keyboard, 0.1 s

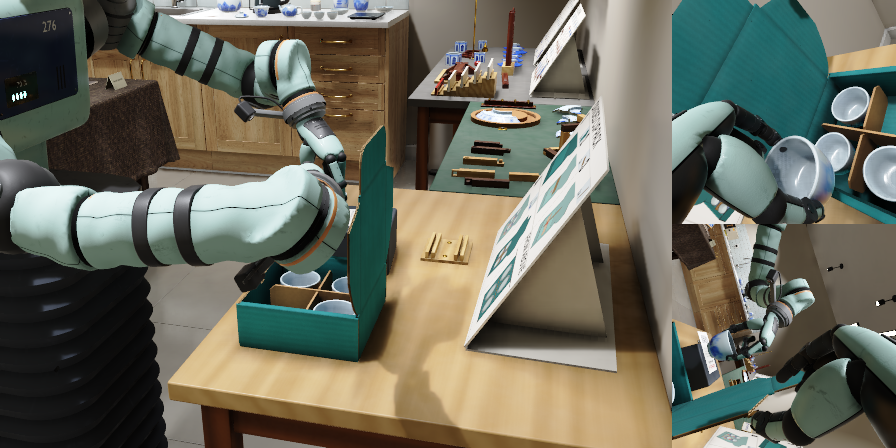R -8 294 760, 38 67 63, -28 -57 77, 19, tips 13 17 104, 13 62 105, 5 37 63. L -20 358 1002, 2 100 1, -68 1 73, 34, tips 13 -8 104, 13 -71 105, 5 -38 53. Base. Camera 521, 0 37 93, 100 1 0

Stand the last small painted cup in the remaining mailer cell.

L> a11 f4 s20 e2 x15
